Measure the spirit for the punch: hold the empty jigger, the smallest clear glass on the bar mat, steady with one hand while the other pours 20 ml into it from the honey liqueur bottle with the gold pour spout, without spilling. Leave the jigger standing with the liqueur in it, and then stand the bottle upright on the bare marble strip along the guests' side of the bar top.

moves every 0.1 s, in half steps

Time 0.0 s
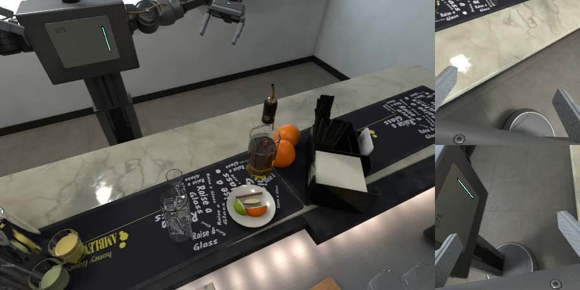C545 R368560423559558556564508424110e277563386 L502587464465563431407488536110e511572568

R500500500500500500460
R505504495500502500500 L503502494498498500500
R515512490500504500500 L510504481494496499500
R533524478500510498500 L521510461490494497500
R552536467500516498500 L534516437483490496500
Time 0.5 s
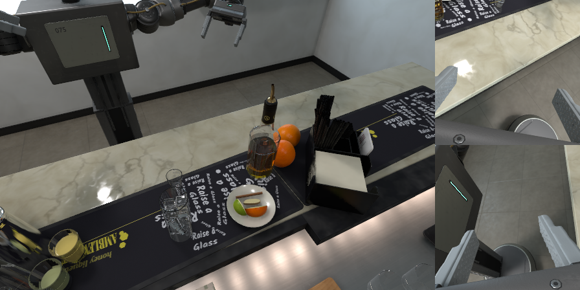C545 R371562421560558554562508422070e279564385 L503588461467561428407490534110e512575567

R570550453499522496500 L547522413477486495500
R583560443498526496500 L555526396473480493500
R593566438498528496500 L558528388471476494500e530586436
R595568437498528496500 L557530382471474494500e525580430
R595570437499530494500 L553530382473472495500e519574427
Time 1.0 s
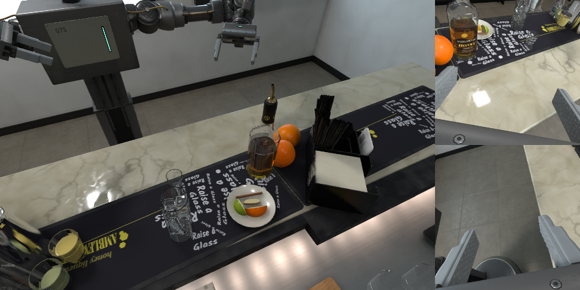C545 R393577407572557539544505410070e287571381 L517595435484544412402501518110e518591553

R591568438497530494500 L547532383475470495500e514582420
R590566436497530494500 L543536383477466497500
R590566436497530494500 L539542384480464499500
R592568436497530494500 L532550387484462500500
R592568436498530496500 L524554390488460502500
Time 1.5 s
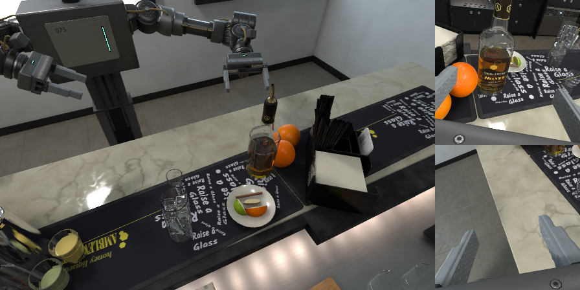C545 R412592394581554522524503403070e300580378 L526604411507531405400503494110e520611532

R592568436498530496500 L513556399492460503500
R590566436497530494500 L505554413494464503500
R590568436497530494500 L499544434498472502500
R589566436497530494500 L498530454498480502500
R589566438497530494500 L499514476500488500500
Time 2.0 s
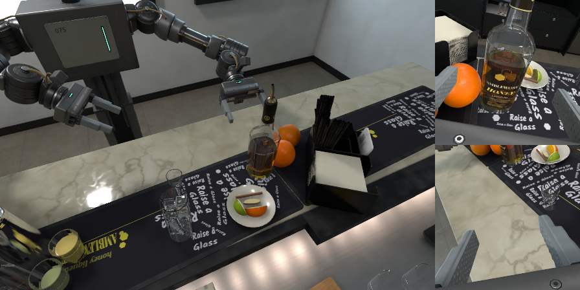C545 R436610377586552499498501400070e316590377 L528616391531528409405500468110e515624513

R589566438497530494500 L499508490500494500500
R589566438497530494500
R589566436497530494500
R585564439498528496500
R577558444498526496500
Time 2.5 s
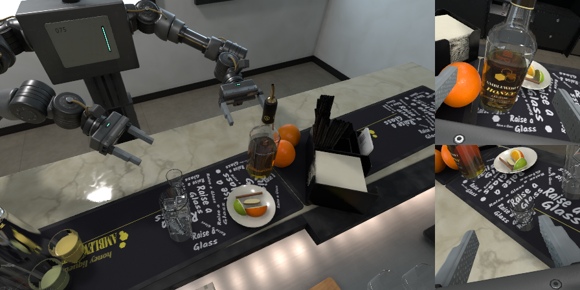C545 R457625363585549479476500403070e334600381 L528617391533528410406500466110e514626511

R563546456498522496500
R544532468499516496500
R526516481499510496500
hold
R502502498
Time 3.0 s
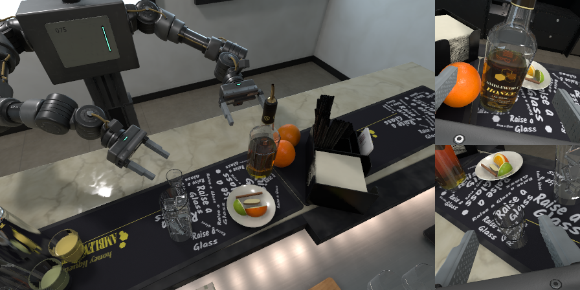C545 R465631357583547471467500406070e345604385 L528616391532528410406500466110e514626511

hold
hold
R508506497 L503502490
R515514494 L507506479
R531530488 L515510458
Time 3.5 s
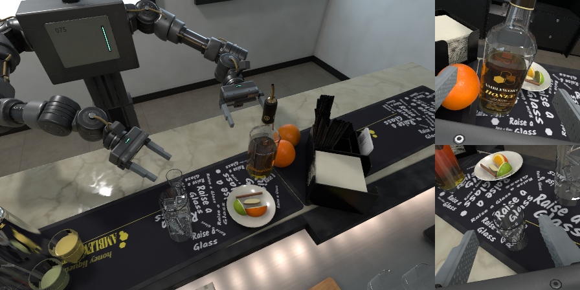C545 R466632356583547470467500406070e346605385 L528617389532528410406500466110e514626509

R542542482 L521514441
R552550479 L526518422
R551550477 L529522414
R542540482 L530520418
R531528488 L525516428
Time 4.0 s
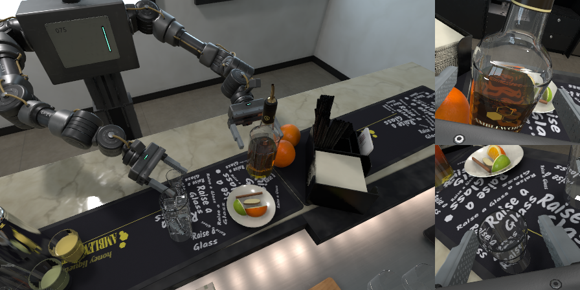C545 R478644351583547471467500406070e360607393 L535622370532528410406500466110e509626494

R517514494 L517508447
R508508497 L510506464
L506502483
L503502492
hold
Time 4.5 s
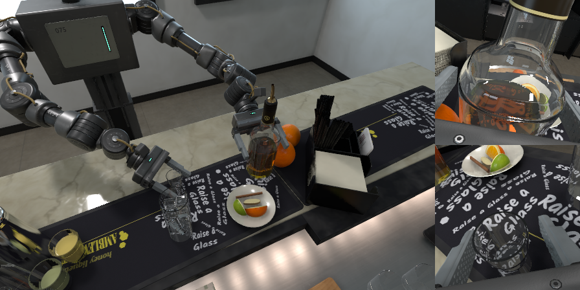C545 R479645351583547471467500406070e364607396 L537623363532528410406500466110e507625486

hold
hold
R498500500500500502460 L498500500500500500460
R498500500500500502460 L498500500500500500460
R500500500500500500460 L500500500500500500460
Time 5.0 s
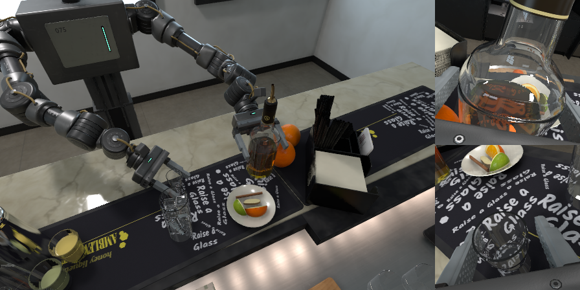C545 R479645351583547471467500406054e364607396 L537623363532528410406500466099e507625486

R500500502500500500460 L500500500500500500460
R500500502500500500460 L500500500500500500460
R500500500500500500490 L498500500500500500460
R500500500500500500490 L498500500500500500490
R498500500500500500490 L498500500500500500490
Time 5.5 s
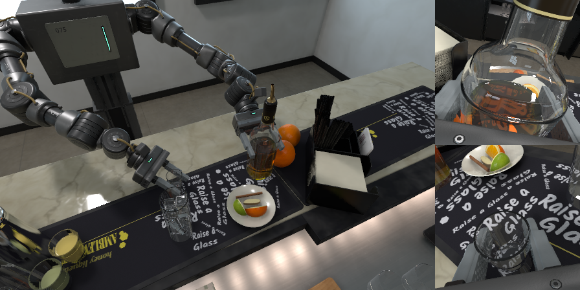C545 R480645351583547470467500406039e364607396 L538623363532528410406500466078e507625486

L498500500500500500490
hold
hold
hold
hold
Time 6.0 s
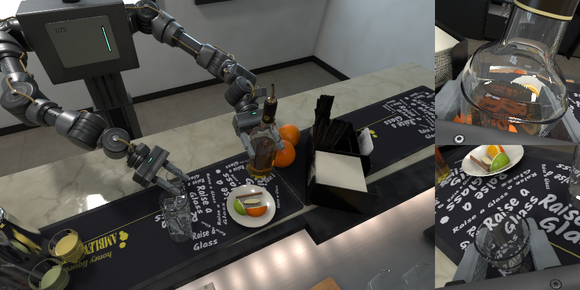C545 R480645351583547470467500406039e364607396 L538623363532528410406500466078e507625486

hold
L496498499
L494496499
L492494497
L487494496
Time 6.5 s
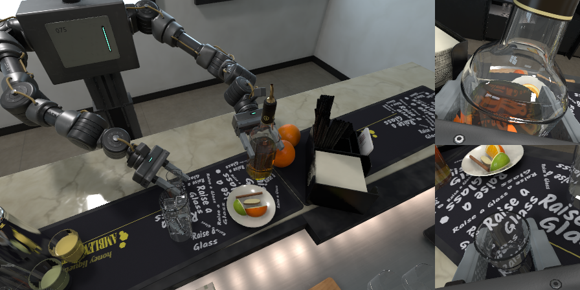C545 R480645351583547470466500406039e364607396 L538623363533528410406501466078e507625486

L483492492
L479490491
L479486491
L479480497498500500500
L477470509499498496500
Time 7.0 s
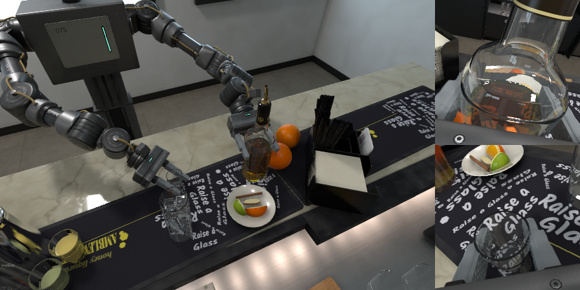C545 R480645351583547471467500406039e364607396 L533622361533528410406500466078e506625485

L473464528503498492500
L465458553508496485500
L459460570513494478500e519496538
L458466578516492470500
R498500500 L459478574520490465500
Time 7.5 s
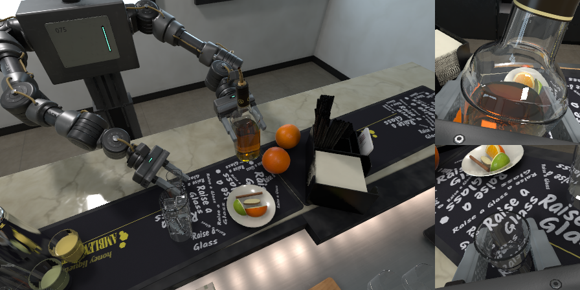C545 R480645351583547470467500406039e364607396 L525615375542531415409519463078e509624491

L463488559521490463500
L469496542521490463500
L479502525521490463500
L484508514521490463500
L489512506523490463500
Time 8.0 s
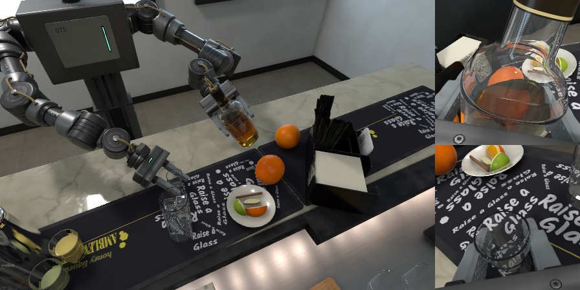C545 R480645351583547470467500406039e364607396 L519616383558531424423551462078e511622492

L490516499523490463500
L493516495523490463500
L495520493522490465500
L497524492524492465500
L495528493524494465500
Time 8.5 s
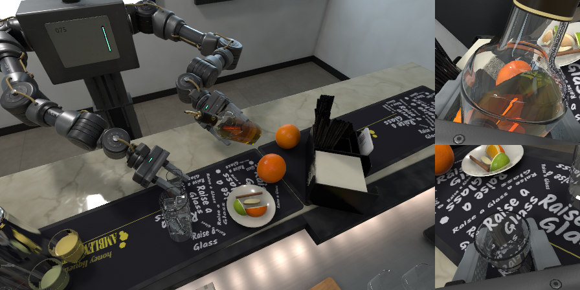C545 R480645351583547470467500406039e364607396 L518622382571526434442575467078e512611487

L493530491526496464500
L491530491526496464500
L489530491528498466500
L491528495526500468500
L494524499524500471500
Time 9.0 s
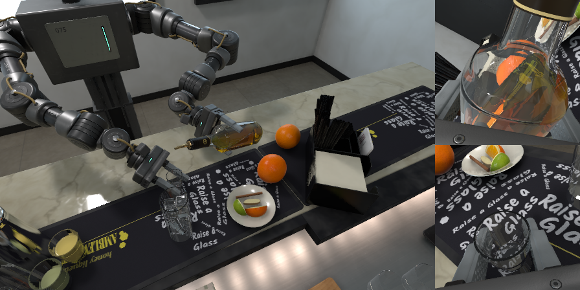C545 R480645351583547471467500406039e364607396 L517630379578518440466593484078e509601478

L496518501521500473500
L496510501517500478500
L496506501514500484500
L498500500511500489500
L498500502
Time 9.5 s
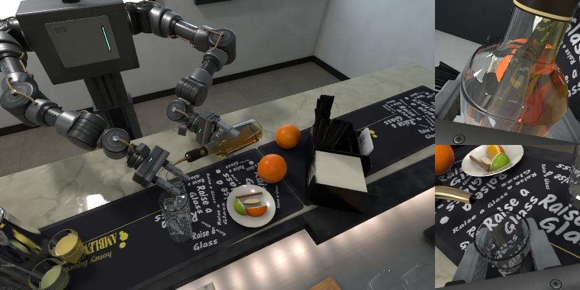C545 R480645351583547470467500406039e364607396 L517634379581513442482598497078e507598473

hold
L498496502
hold
hold
hold
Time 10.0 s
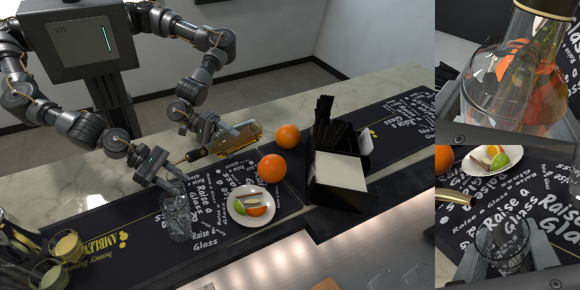C545 R480645351583547470467500406039e364607396 L517634379581513442482598497078e507598473

hold
hold
L496494502
hold
hold
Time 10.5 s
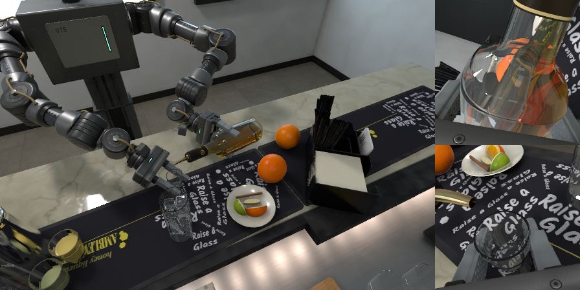C545 R480645351583547470467500406039e364607396 L517634380581513442482598497078e507598473

hold
L502494500510500487500
L506490499519498475500
L506474499524498469500
L500456500524500471500
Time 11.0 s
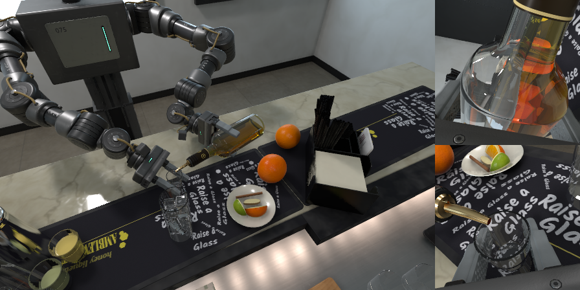C545 R480645351583547470467500406039e364607396 L518631379582507444496600508078e505596471

L498452500519500475500
L496462501514500482500
L496478499
hold
hold
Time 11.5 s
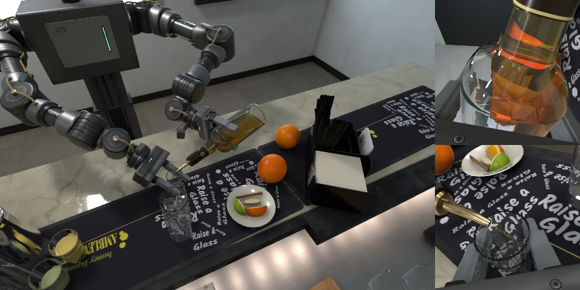C545 R480645351583547470467500406039e364607396 L517626379583504444506599516078e505594470

hold
hold
L498494502
hold
hold
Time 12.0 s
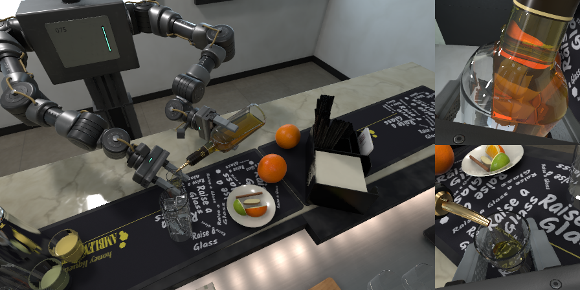C545 R480645351583547470467500406039e364607396 L518626379583504444506599516078e505594470

hold
hold
hold
hold
hold
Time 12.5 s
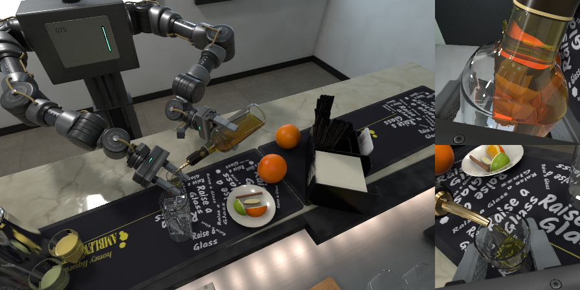C545 R480645351583547470467500406039e364607396 L518626379583504444506599516078e505594470

hold
hold
hold
hold
hold
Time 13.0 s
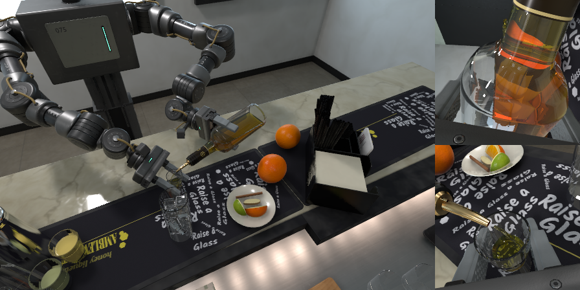C545 R480645351583547470467500406039e364607396 L518626379583504444506599516078e505594470

hold
hold
hold
hold
hold
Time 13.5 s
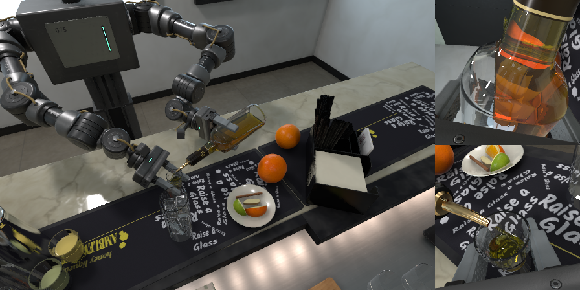C545 R480645351583547470467500406039e364607396 L518626379583504444506599516078e505594470

hold
hold
hold
hold
hold
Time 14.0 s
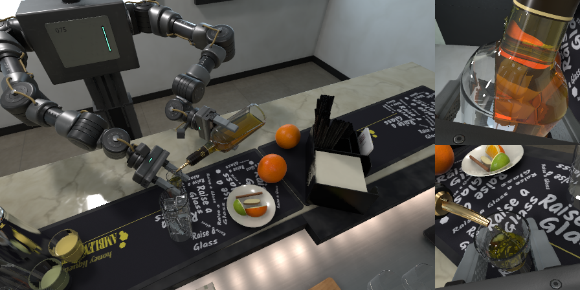C545 R480645351583547470467500406039e364607396 L518626379583504444506599516078e505594470

hold
hold
hold
hold
hold
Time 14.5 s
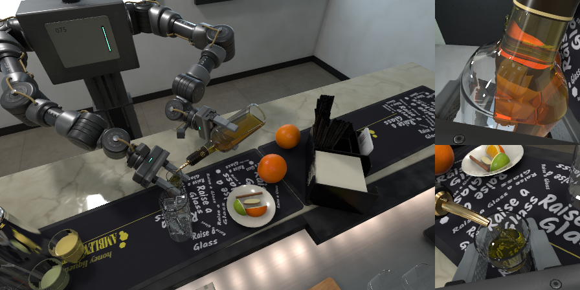C545 R480645351583547470467500406039e364607396 L518626379583504444506599516078e505594470

hold
hold
hold
hold
hold
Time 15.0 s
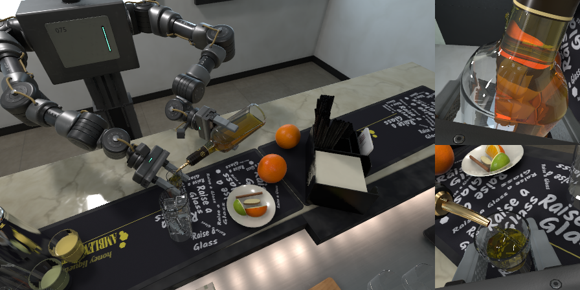C545 R480645351583547470467500406039e364607396 L518626379583504444506599516078e505594470

L498498500500500500500
L500518502493500509500
L502538504484500520500
L501542504479500527500
L498526502479500527500
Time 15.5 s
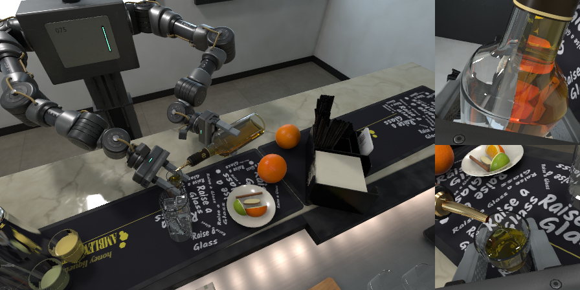C545 R480645351583547470467500406039e364607396 L518632379582509444492600505078e506596471

L496510501483500522500
L496500499486500516500
hold
hold
L496494501
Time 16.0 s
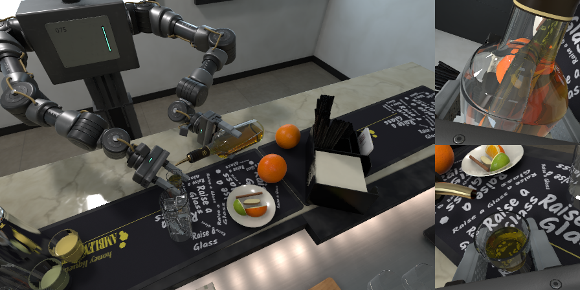C545 R480645351583547470467500406039e364607396 L518634379581513443482598496078e507598473

hold
L496494501500500500500
hold
hold
hold
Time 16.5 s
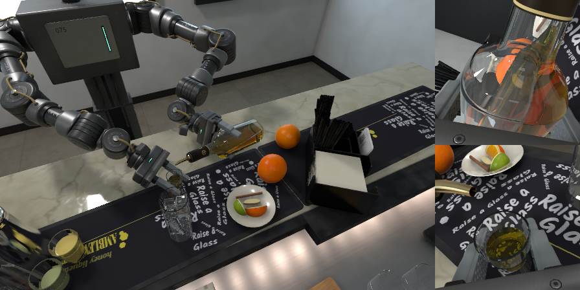C545 R480645351583547470467500406039e364607396 L518634379581513443481598496078e507598473

hold
R498500500500500500530 L498492502498500500500
L501488504497500504500
L501480504491500511500
L503476506486500518500
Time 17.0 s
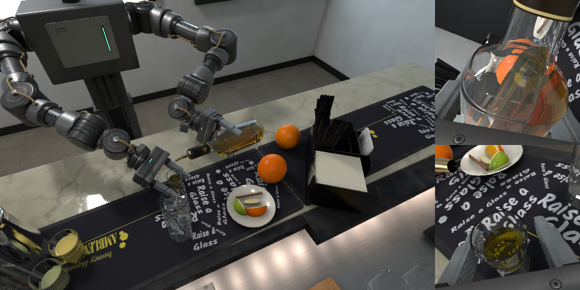C545 R480646351583547470467500406068e364607396 L518632379580516442475596492078e507599475

L502468512479500523500
R497494504 L503462522475500527500e525528549
R489488506 L503456540474500530500e529540565
R479482509 L507454558476500529500
R467472512 L511456569477500527500
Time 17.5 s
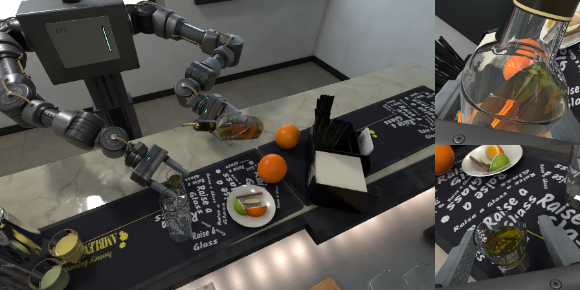C545 R478644351583547470466500406069e362607394 L520624387575523438452584473078e513607487

R460466517 L513456573479500525500
R456458516 L517460572479500523500
R456454516 L523464568480500519500
R458450516 L526472561482500518500
R460448515 L534474558484500518500
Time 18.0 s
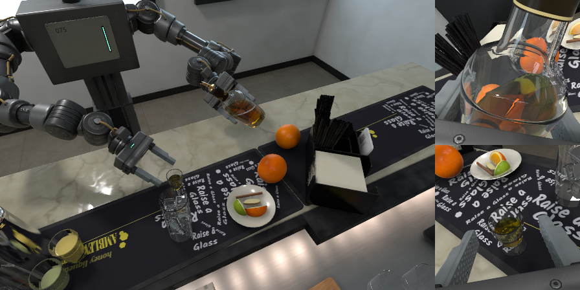C545 R469635355583547470466500406069e349605387 L525617401570526434439569462078e512628504

R467452512 L542478559482498520500e443610509
R471454510 L552480562480498521500e445584497
R477460509 L561482565481498523500e460554489
R483468506 L574486571479498527500e477532495
R491482505 L584488576478498529500e501508520
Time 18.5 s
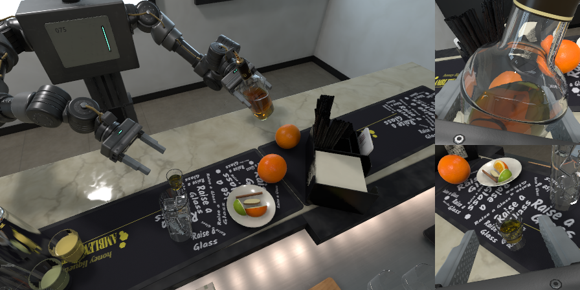C545 R463625357583547470466500406069e343601383 L540614417565528429426546451078e500647505

R494492503 L592492575476498531500e516498544
L598494572478498529500e519496554
L601498566479498527500e517494550
L602502559481498523500e511492541
R496498501 L600508554481498523500e510490533
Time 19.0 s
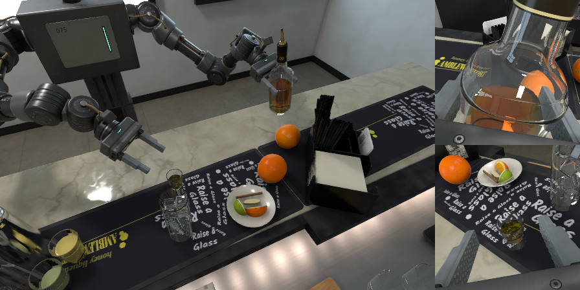C545 R463625357583547470467500406069e343600383 L562615432558529424419520445078e503646516

L591512549482498520500e512490527
L574518541486498518500e509492519
L552522530490500513500
L528524516493500509500
L509524509
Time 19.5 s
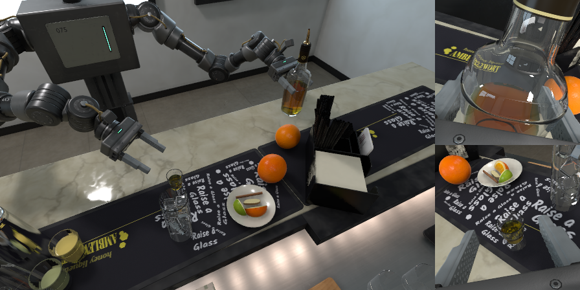C545 R463625357583547470467500406069e343600383 L579622440554528421417501444078e504646520

L496516502
L494506503
L494500501500500500500
L496504501498500502532
hold
